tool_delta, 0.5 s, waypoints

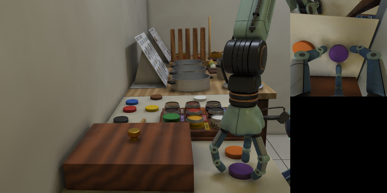R 202 346 598, 0 100 0, -54 -1 -84, 67, tips 0 -42 146, 36 21 146, -36 21 146. Base. Camera 367, -2 27 96, 100 6 0

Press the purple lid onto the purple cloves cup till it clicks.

R500500511500499500454t500521495i474485491m526485491 B500500500
